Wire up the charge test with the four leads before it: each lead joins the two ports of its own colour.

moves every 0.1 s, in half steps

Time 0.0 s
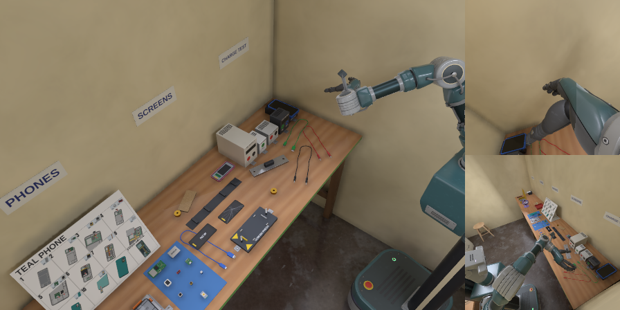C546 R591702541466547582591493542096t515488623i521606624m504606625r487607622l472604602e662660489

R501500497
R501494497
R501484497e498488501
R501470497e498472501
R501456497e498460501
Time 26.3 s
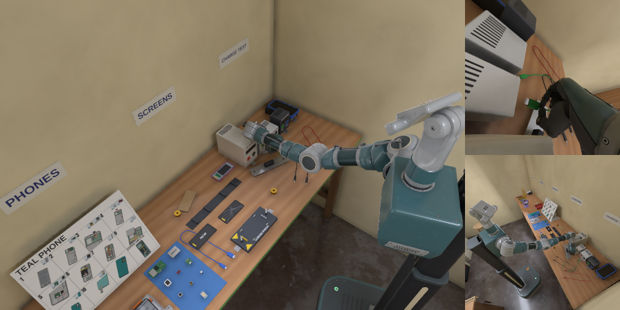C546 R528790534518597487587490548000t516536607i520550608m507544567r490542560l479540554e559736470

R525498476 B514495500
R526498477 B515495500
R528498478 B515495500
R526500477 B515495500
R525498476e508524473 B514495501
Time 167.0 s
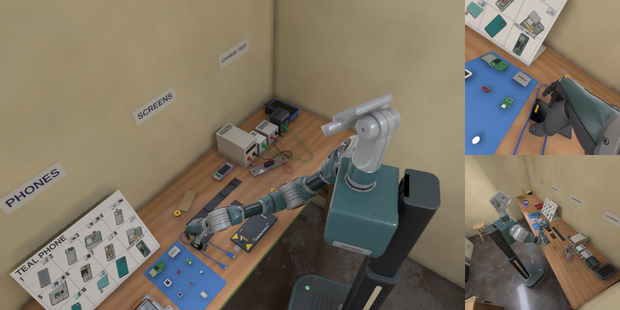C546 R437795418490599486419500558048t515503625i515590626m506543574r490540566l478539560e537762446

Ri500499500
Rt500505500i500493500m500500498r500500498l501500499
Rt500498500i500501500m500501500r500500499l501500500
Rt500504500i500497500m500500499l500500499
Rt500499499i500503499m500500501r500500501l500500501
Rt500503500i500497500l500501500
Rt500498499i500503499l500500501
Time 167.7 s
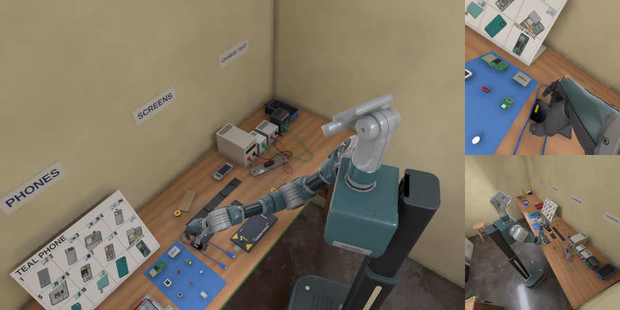C546 R437795418490599486419500558046t515505625i515588625m506544574r490540566l479539560e537762446

hold
hold
R501506498
R501512498
R502516496
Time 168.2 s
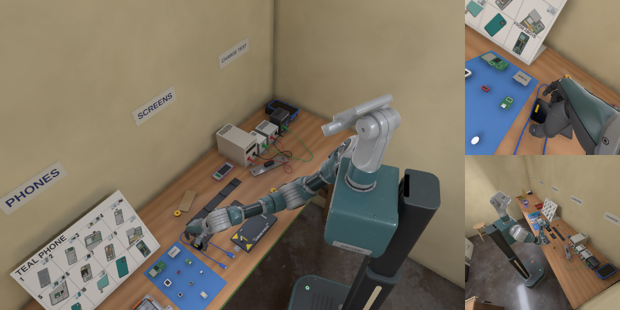C546 R437796418490599486419500558048t515503624i515590625m506544574r490540566l478539560e537763446

R500514496
R499512497501500503500
R501508498
hold
hold
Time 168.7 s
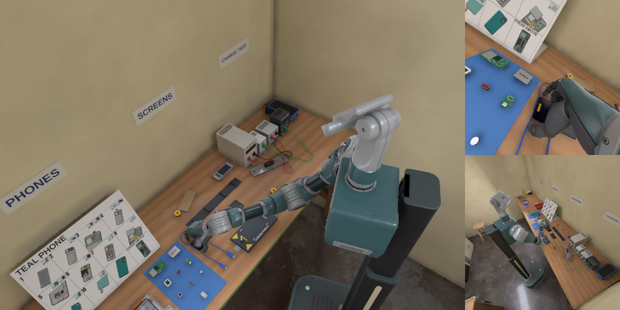C546 R437798417489598486419499558048t516504624i515590625m506544574r490540566l478539560e537763445

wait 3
Rt499503497i500494493
Rt499505493
Rt499505493i500496492
Rt500504493i500497493
Rt500506491i500496492
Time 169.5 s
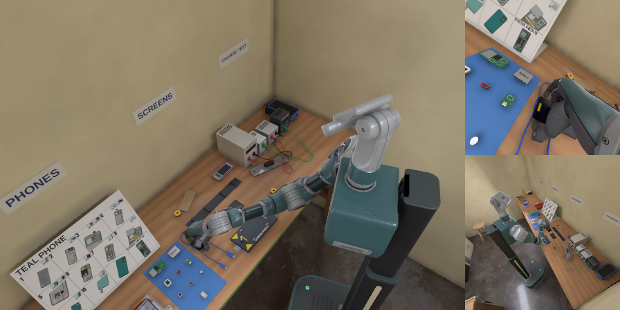C546 R437799417489599487419499558039t515509616i515583615m506544574r490540566l478539560e538763445

Rt501506492i501496493
R501498498t501505493i501496495
Rt501504496i501495498
Rt500505498
Rt500505499i500495500
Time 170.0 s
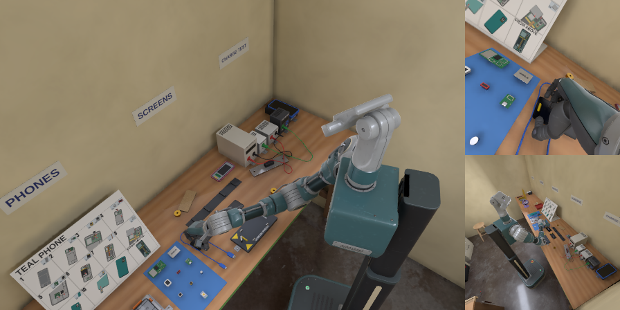C546 R437799417489599487419499558027t516517607i516575608m506544574r490540566l478539560e538763446

Rt501505500i501495500
Ri501495500
Ri501495500
Rt500502500i500495500
Ri500495500
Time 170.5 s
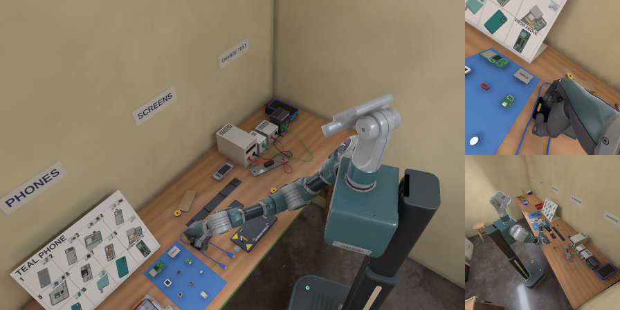C546 R437799417489599487419499558018t517523607i517568608m506544574r490540566l478539560e538763446

Rt500504500i500495500
Ri501495500
Rt501504500i501495500
Rt501504500i501495500
Rt500504500i500495500
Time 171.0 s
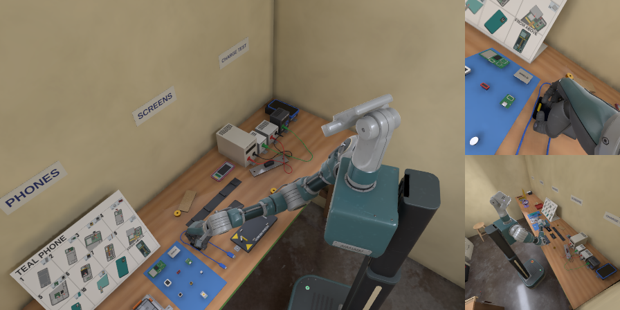C546 R437799417489599487419499558009t517528607i518560608m506544574r490540566l478539560e538763446

Rt500504500i500495500
Rt500504500i500495500
Rt500504500i501495500
Rt500504500i501495500
Rt500504500
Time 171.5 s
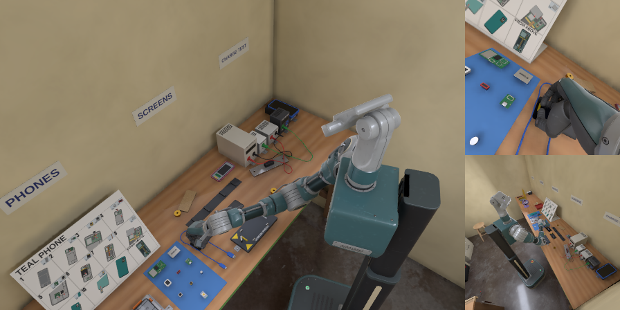C546 R437799417489599487419499558000t517534607i519553608m506544574r490540566l478539560e538763446

Rt500504499
Rt500504499
R501500498t500504500
Rt500504500
Rt500505500
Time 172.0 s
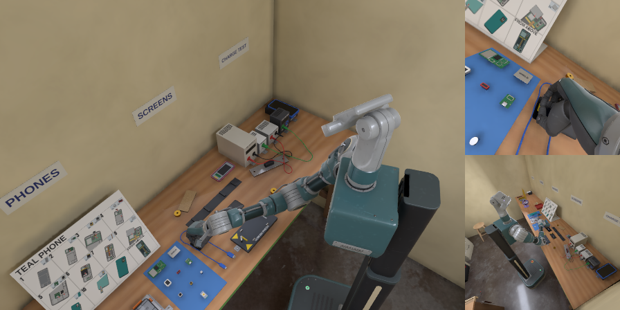C546 R437799417489599487419499558000t517539607i519552609m506544574r490540566l478539560e538763445

Rt500501498i500497498r500500499l501500499
R501492498t500502498m500500497r500500497l501500498
R501482498t501502498l501500497
R501474498m500500497r500500497
R503476499t501502499m500500497r500501498l500501498
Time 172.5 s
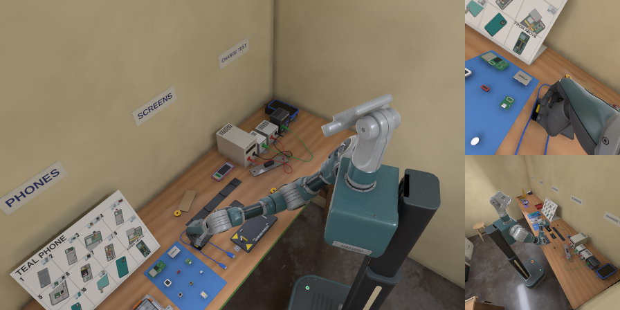C546 R437796417489599487419499558000t517540606i519551608m506544571r490540563l479539557e537763446

R501482498r500501498l500501498
Rm500500498r500501498
hold
hold
Rt500501500i500500501
Rt501493508i498511511m500500501
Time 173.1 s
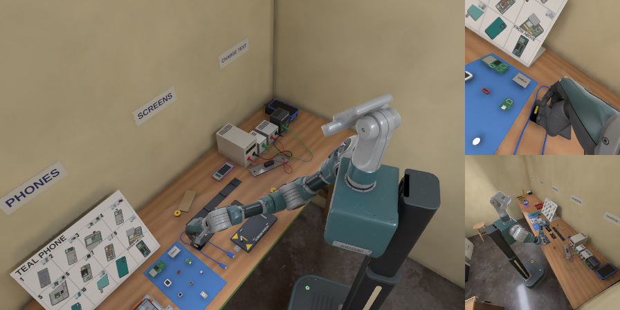C546 R437794417489599487419499558000t517539607i519552609m507544569r490541561l479540555e537762446

Rt500475517i495532518m500500502r500500502
Rt499457517i495547514l500500502
Rt498460509i499541503m500500505l500499504
Rt499475501i501522498r500500502
Rt498488498i501509498r500500502l500500502
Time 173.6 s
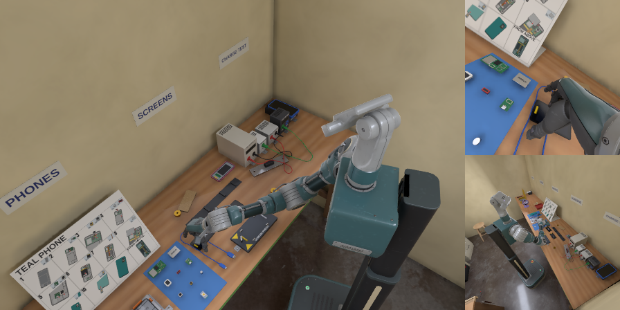C546 R437794417489599487419499558067t516492624i515604624m507544574r490541564l479539559e537762446

Rt499494498l500500501
Rr500500502
hold
Rt500508502i500495502r500499501
Rt500514502i500490502
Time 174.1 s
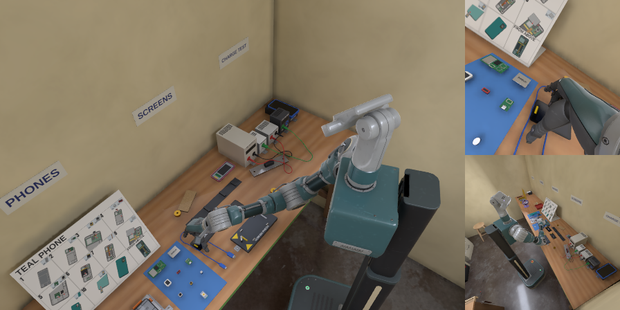C546 R437794417489599487419499558066t515491624i515602625m506544574r490540566l478539560e537762446

R501500498t500514501i500488501
Ri500489500
Ri500497499
Ri500497500
Rt500501498
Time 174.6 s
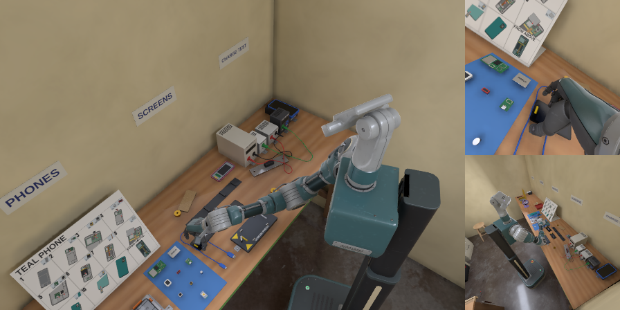C546 R437794418489599487419499558048t516504625i515590625m506544574r490540566l478539560e537762446

Rt500499500i500493500m500500499
Rt500501500i500499500m499500500
hold
R501500498
R502504496
R502506496m501500500
